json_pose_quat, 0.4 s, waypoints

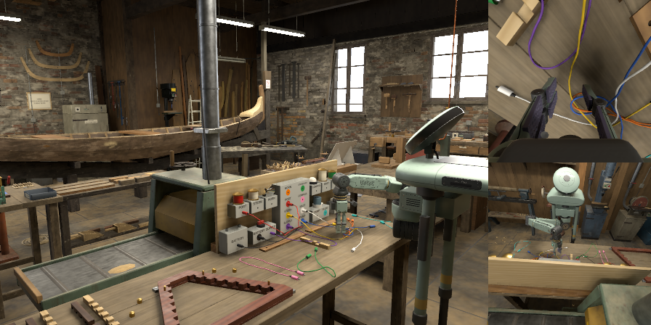R 582 -42 64, 1 0 -100, 73 -68 0, 45. Base. Camera -392 1554 698, 71 -68 -16, -70 -72 -2
{"arm": {"position": [0.582, -0.042, 0.064], "rotation": [0.000, 0.916, 0.401, 0.005], "gripper": 0.045}, "base": [0.000, 0.000, 0.000]}

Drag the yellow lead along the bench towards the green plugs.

{"arm": {"position": [0.582, -0.043, 0.054], "rotation": [0.002, 0.917, 0.399, 0.000]}}
